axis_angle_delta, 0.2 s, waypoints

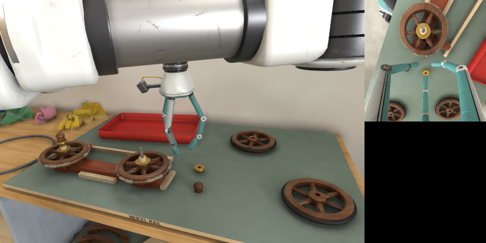R 465 -268 105, 0 0 -100, 100 -3 0, 41, tips 0 -27 199, 24 13 200, -23 13 200. Base. Camera -74 -492 415, 86 34 -38, 35 -94 -6

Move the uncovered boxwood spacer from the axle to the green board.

position: -2.8 4.7 2.8; rotation: 0.80 0.57 -0.19 0.2; gripper: 4.1; thumb: 0.0 0.0 0.0; index: 0.0 0.0 0.0; middle: 0.0 0.0 0.0
base: 0.0 0.0 0.0
